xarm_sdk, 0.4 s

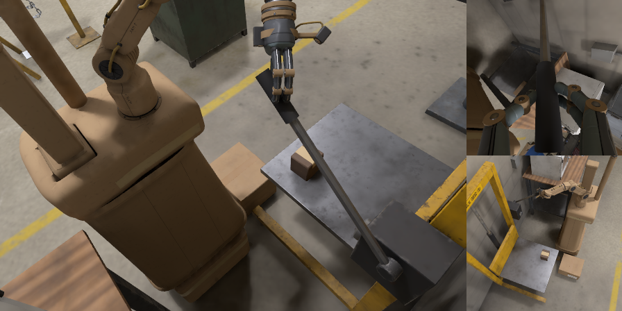R 205 -376 1214, -51 -51 -69, -34 -62 71, 19, tips 0 -15 121, 10 19 123, -10 19 123. Camera -92 -675 1619, 30 51 -80, 76 -64 -12
arm.set_servo_cartesian([204.9, -375.6, 1214.4, 134.3, 8.3, -37.3])
arm.set_gripper_position(155)
arm.move_thumb(0.0, -14.8, 120.7)
arm.move_index(9.7, 18.7, 122.6)
arm.move_middle(-9.7, 19.3, 123.3)

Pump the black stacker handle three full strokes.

arm.set_servo_cartesian([204.6, -348.5, 1181.6, 129.7, 4.2, -37.7])
arm.set_gripper_position(36)
arm.move_thumb(0.0, 11.3, 105.7)
arm.move_index(9.7, -5.3, 112.6)
arm.move_middle(-9.7, -5.9, 112.2)
